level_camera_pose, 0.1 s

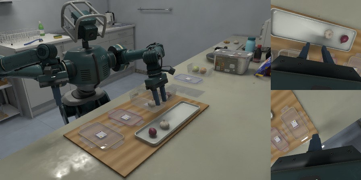R -327 398 793, 14 95 -27, -88 0 -47, 0. L 103 464 909, 20 96 -19, -66 -1 -75, 41. Base. Camera 569, -1 41 91, 100 4 0
R418599448514595473412500453000 L526616477520596481434499425041 B500500500

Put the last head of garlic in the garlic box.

L524616466521596480434499425041
